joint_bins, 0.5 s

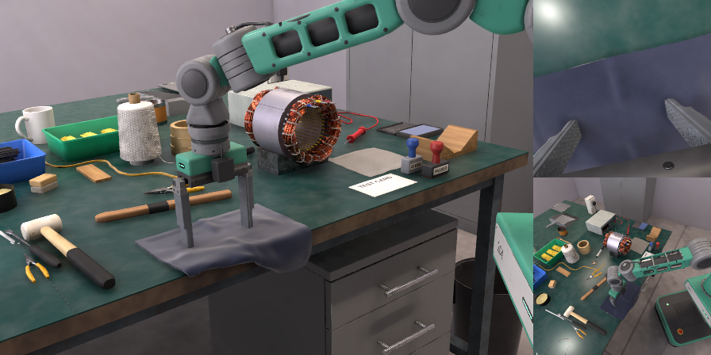R joints 12 30 37 48 0 66 34, 634 -117 775, -1 0 -100, -71 -71 0, 109. Torso joints 405. Camera 382 785 1194, 17 -93 -33, -99 -16 -5

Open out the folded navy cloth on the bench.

129 145 118 113 126 138 131 252 128
